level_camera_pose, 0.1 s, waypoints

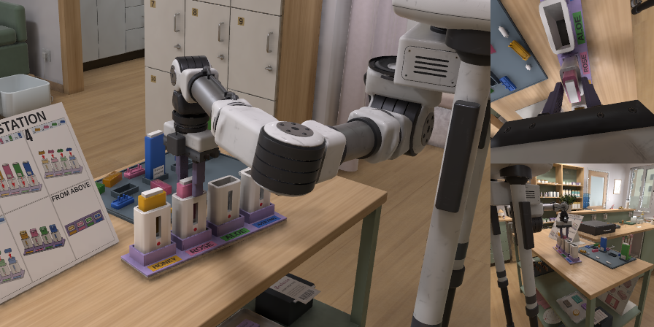R -81 567 1210, 0 100 0, 68 0 -73, 35. Base. Camera 702, 2 39 92, 100 -5 0
R480642552500600500568500427035 B500500500

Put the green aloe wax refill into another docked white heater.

R480635553
